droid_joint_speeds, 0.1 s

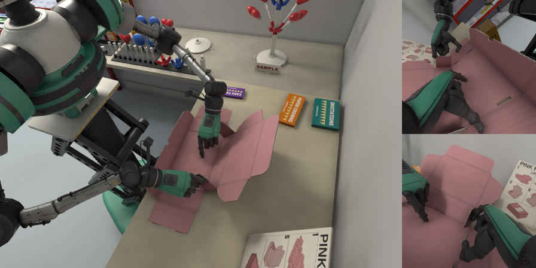R joints 12 45 -46 116 7 -41 63, 434 -82 41, 16 36 -92, 97 10 20, 33, tips 15 13 109, 15 80 110, 6 43 74, -10 40 66, -21 39 59. L joints 31 39 -47 93 78 -64 -60, 418 100 12, 2 -2 -100, -3 100 -2, 76, tips 15 17 120, 15 -105 123, 6 -44 74, -10 -40 66, -22 -39 59. Torso joints 309. Base. Camera 670 -374 773, -30 53 -79, 92 37 -11

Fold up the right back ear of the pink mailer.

[-0.12, -0.84, -0.12, -0.28, -1.35, -0.56, 0.19, 0.66, 0.000, 0.000, 0.000, 0.000, 0.000, 0.000, 0.000, 0.000, 0.000, 0.000, 0.000, 0.000, 0.000, 0.000, 0.000, 0.00, 0.00, 0.00, 0.00, 0.00, 0.00, 0.00, 0.37, 0.000, 0.000, 0.000, 0.018, -0.001, 0.005, 0.000, 0.000, 0.000, 0.000, 0.000, 0.000, 0.000, 0.000, 0.000, 0.000, 0.000, 0.000, 0.00]
